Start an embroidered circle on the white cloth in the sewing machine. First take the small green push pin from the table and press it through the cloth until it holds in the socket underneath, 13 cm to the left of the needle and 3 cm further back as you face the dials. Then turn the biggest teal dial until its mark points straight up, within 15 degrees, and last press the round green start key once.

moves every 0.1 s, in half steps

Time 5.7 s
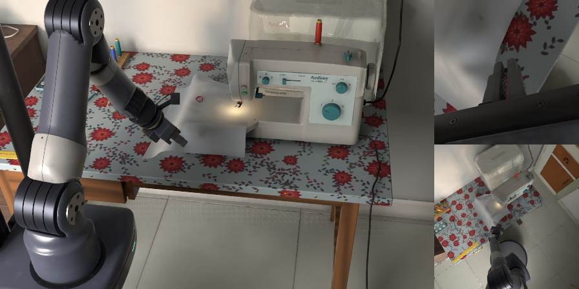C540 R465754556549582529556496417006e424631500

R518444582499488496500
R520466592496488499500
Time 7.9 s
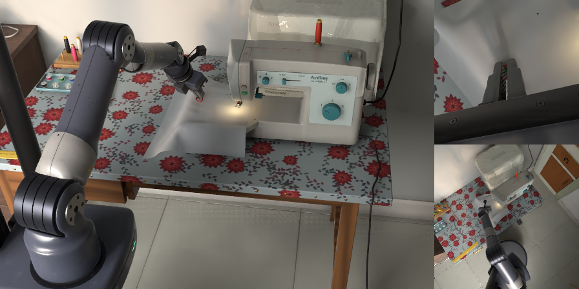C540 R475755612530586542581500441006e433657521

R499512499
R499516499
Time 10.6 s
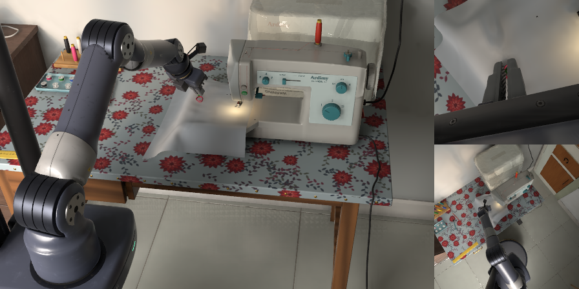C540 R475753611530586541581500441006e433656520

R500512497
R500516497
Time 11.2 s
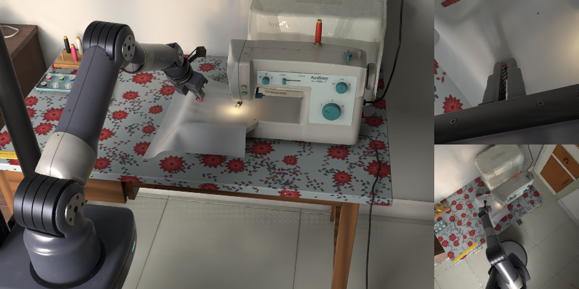C540 R475756612531585543581500441006e433657521

R499532496
R499532496
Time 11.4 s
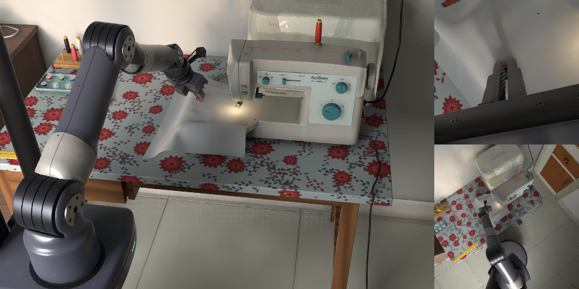C540 R475756612531585543581500441007e434658521

hold
hold
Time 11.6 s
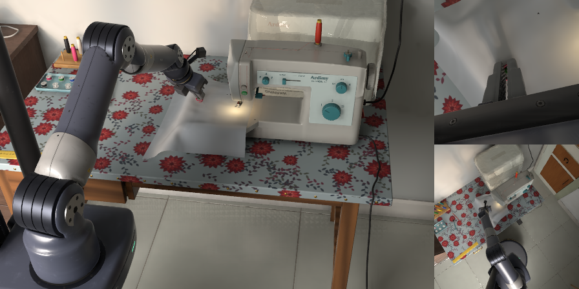C540 R475756612531585543581500441006e434658521

R499516496
R500504497
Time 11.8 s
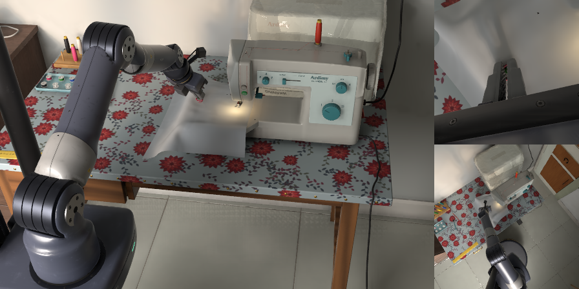C540 R475756612531585543581500441006e433658521

R500500497
R500496497
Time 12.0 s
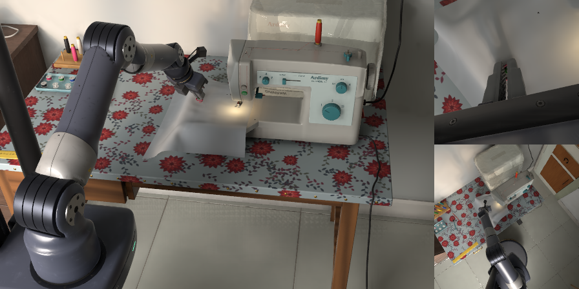C540 R475756612530586541581500441006e434658521

hold
hold
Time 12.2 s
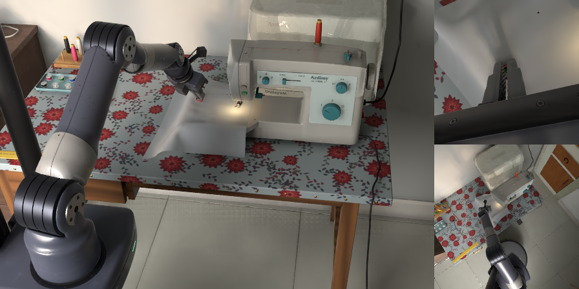C540 R475756612530586541581500441006e434658521

hold
hold
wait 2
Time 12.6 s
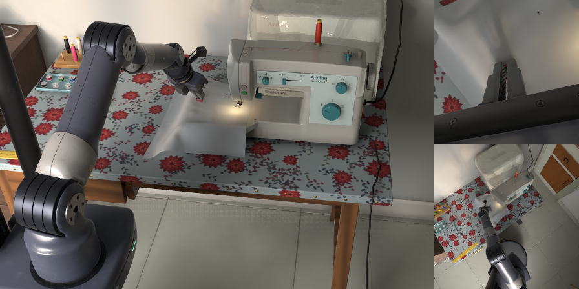C540 R475756612530586541581500441006e434658521

hold
hold
hold
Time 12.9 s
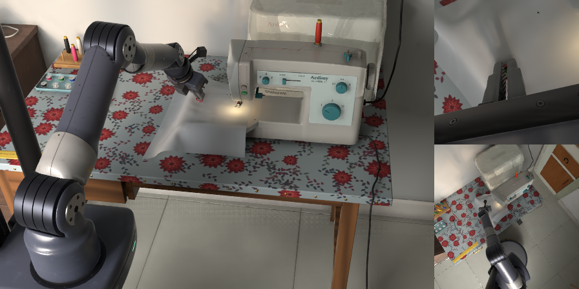C540 R475756612530586541581500441006e434658521

hold
R500496497500500500540
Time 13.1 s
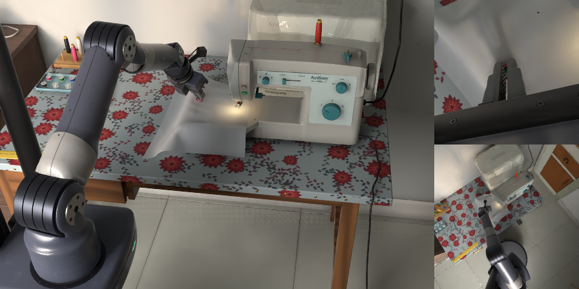C540 R475756612530586541581500441006e434658521

R500496497500500500540
R499498499500500500540
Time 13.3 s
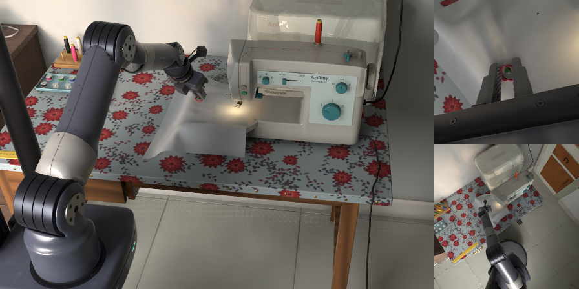C540 R475756612530586541581500441022e434658521

R499502499500500500540
R499500499500500500540
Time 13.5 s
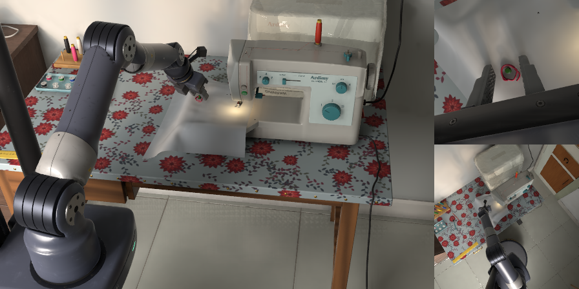C540 R475756612530586541581500441040e434658521

hold
hold
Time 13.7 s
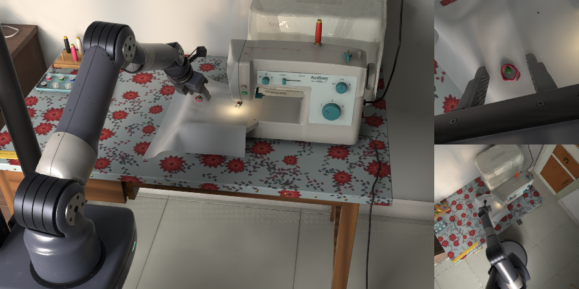C540 R475756612530586541581500441058e434658521

hold
hold
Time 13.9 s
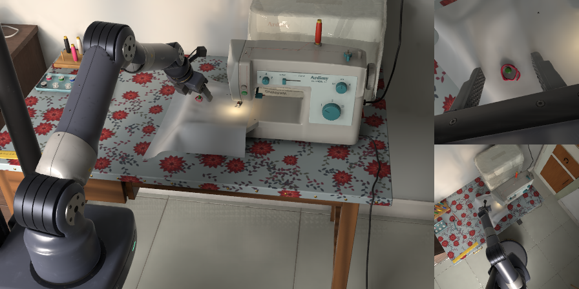C540 R475756612530586541581500441066e434658521

hold
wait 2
R500488494501500499500
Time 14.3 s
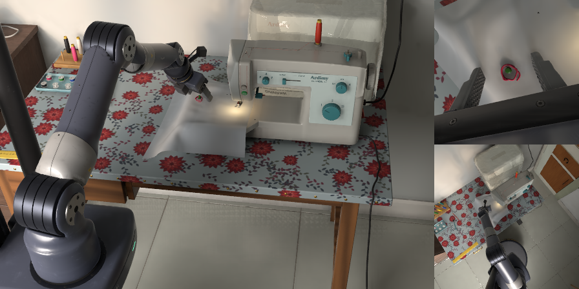C540 R475756612530586541581500441066e434658521

R500464489501498499500
R498444470507496498500
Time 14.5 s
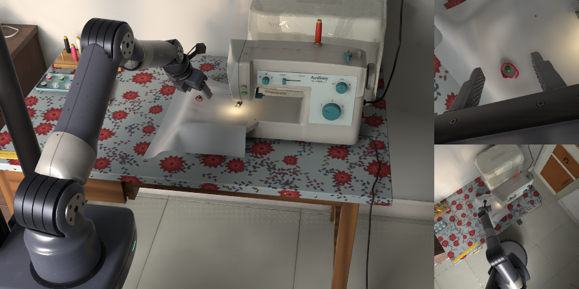C540 R475751610530585543582500442066e433655520

R499442441514494494500
R500450417520492491500
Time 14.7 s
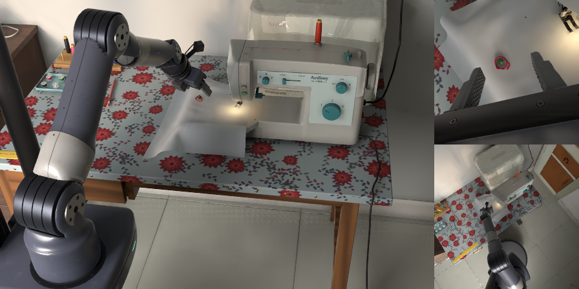C540 R475745603531581549583502444066e432647514

R501462404522492491500
R501476415520492491500
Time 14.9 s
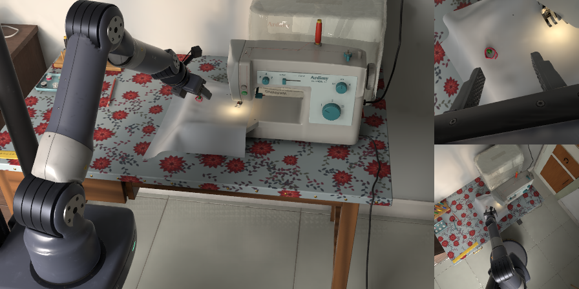C540 R475741592532576557585503447066e432638505

R502488446511494494500
R504496470506498497500
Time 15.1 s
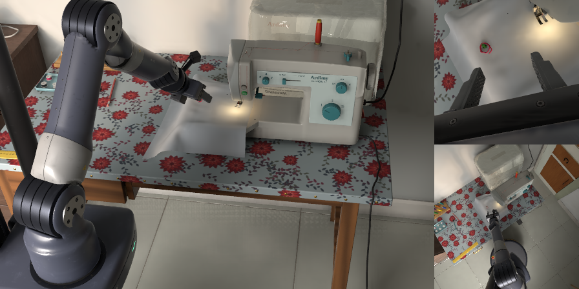C540 R475740588532573560586504449066e432634501

R507496479504500499500
R507494479504498499500
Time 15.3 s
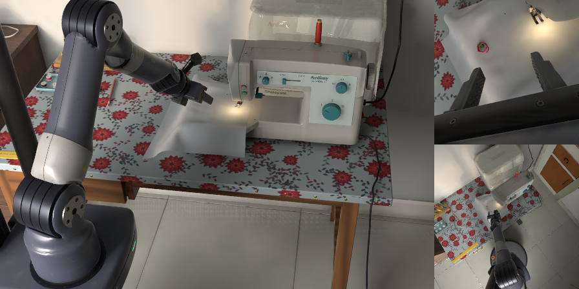C540 R476740585532572561586504449066e432634500

R502496477504496499500
R501498479504496499500
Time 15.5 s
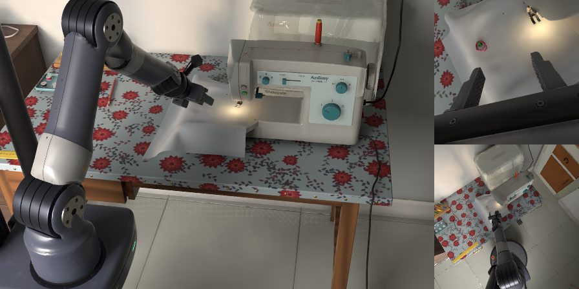C540 R476739583532571563587505451066e433633498

R504496479504498499500
R508492477506500497500
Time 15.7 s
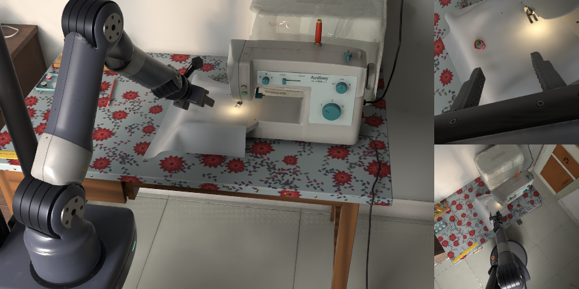C540 R477739581531570565587505452066e433632497

R508494474506500497500
R527492457511498494500
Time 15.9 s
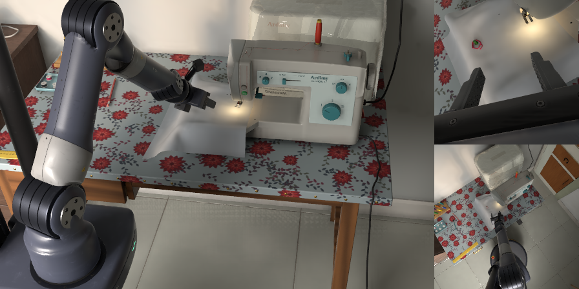C540 R478738578532567567588505452066e434631495

R554488435518494490500
R575488431521490490500
